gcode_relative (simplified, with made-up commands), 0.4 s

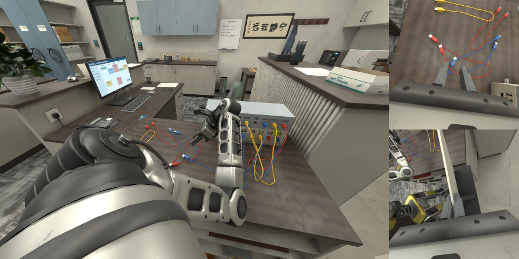R 453 -323 329, 4 58 -81, 77 -54 -34, 4. L 343 432 138, -38 46 -80, 77 64 0, 28. Base. Head 55 35. Camera 91 72 502, 47 67 -57, 82 -57 0

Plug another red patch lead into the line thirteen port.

T1 G91 G1 X0.0 Y0.0 Z0.0 A0.0 B0.0 C0.0 S0.0
T2 G91 G1 X-59.0 Y15.4 Z-20.5 A-0.1 B-0.1 C15.9 S28.0
